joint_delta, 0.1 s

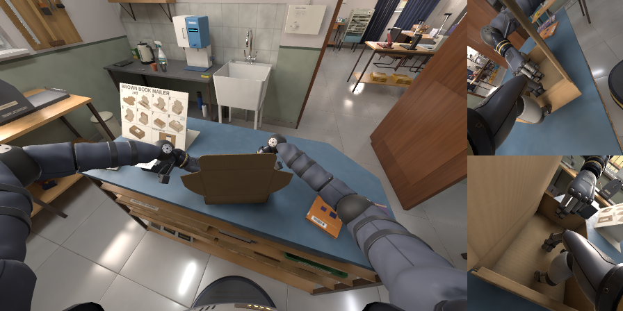R joints 49 22 -51 75 84 -81 -54, 514 -55 19, -16 1 -99, -4 100 2, 52, tips 15 13 124, 24 80 125, 6 81 125, -10 40 66, -21 39 60. L joints 88 44 -114 94 -51 35 113, 499 111 46, 4 -11 -99, -3 99 -11, 3, tips 16 -38 122, 22 -56 123, 6 -56 122, -10 -44 55, -22 -42 50. Torso joints 728. Base. Head 0 46. Camera 122 0 591, 70 0 -71, 0 -100 0

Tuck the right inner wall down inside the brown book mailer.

R504491492474497492492501t500500500i500500500m500502502r500500499l500500500 L465486507464517509476497t501482494i499505498m500506498r500501501l501500501 T498 B500500500
